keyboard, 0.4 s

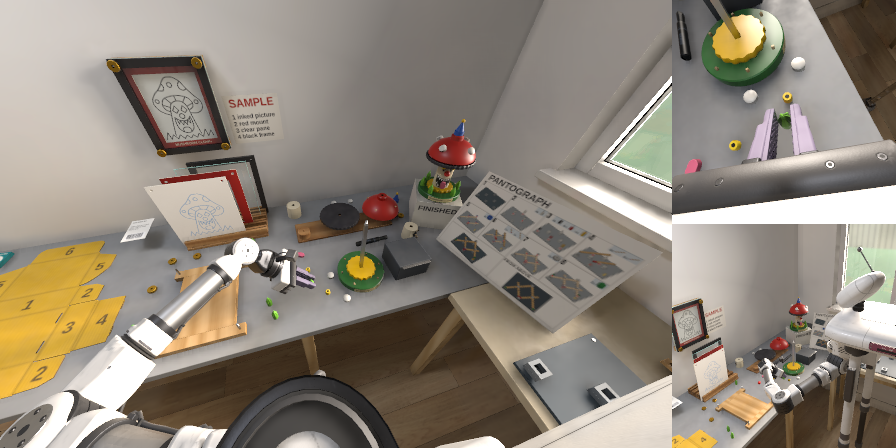R -77 586 379, 70 71 9, 13 0 -99, 16. Base. Head -16 43. Camera 1416, 0 68 74, 100 0 0

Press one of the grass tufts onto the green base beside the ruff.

> d52 r4 w43 q6 x16
